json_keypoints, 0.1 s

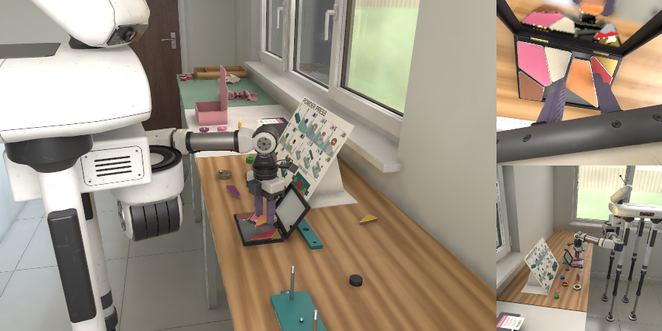R 568 220 54, 0 -1 -100, 27 -96 1, 40. Base. Camera 179 -712 617, 32 87 -38, 94 -34 0
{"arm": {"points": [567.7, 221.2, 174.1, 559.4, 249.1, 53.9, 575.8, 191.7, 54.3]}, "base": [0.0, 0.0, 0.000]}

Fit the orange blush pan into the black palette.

{"arm": {"points": [564.3, 221.3, 159.5, 556.8, 246.9, 39.4, 571.3, 194.0, 39.7]}}
